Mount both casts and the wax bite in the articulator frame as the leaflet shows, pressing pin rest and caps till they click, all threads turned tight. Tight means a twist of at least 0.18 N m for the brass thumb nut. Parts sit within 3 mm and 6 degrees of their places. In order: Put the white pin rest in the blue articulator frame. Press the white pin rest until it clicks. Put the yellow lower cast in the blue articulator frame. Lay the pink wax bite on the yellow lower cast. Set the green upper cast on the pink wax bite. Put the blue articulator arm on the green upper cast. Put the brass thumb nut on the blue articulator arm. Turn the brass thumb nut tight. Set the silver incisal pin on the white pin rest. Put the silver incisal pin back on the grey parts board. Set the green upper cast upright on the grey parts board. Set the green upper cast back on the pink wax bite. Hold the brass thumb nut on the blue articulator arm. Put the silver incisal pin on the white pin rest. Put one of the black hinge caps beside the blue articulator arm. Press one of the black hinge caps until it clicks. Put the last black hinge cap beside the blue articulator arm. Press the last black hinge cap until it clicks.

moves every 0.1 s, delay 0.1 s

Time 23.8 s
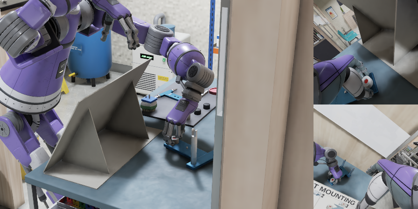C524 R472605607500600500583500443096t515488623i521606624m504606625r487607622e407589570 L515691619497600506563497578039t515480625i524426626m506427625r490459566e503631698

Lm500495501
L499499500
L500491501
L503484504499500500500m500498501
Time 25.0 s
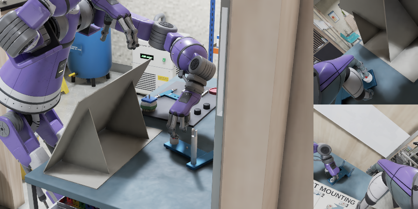C524 R472605607500600500582500443096t515488623i521606624m504606625r487607622e407589570 L518688624499600499563501578037t515480624i524429625m506428625r490459566e507630707

L501515501i499497500
L502515502i499496501
Lm500497502
Li499495502
L502512502i499494502m500496502
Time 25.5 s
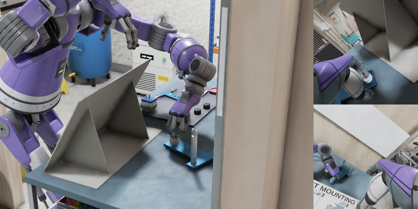C524 R472605608500600500582500443096t515488623i521606624m504606625r487607622e407589570 L518688624499600498563502577037t515480624i524429624m506428624r490459566e507631707

L502503502
L502491501m501496502
L501473500i500495502m501498502
L500454499i501500500m500501500
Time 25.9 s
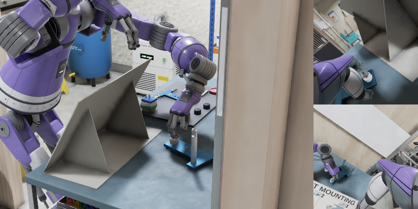C524 R473605607500600500582500443096t515488623i521606624m504606625r487607622e407589570 L519683624500600500563500578042t515480624i523423626m507424626r490459566e508628708

L499446500i501503499m500502499e507470503
L500443500m500502499e506467502
L500442501e504468501
L500442503500499501500i500501500e503470502
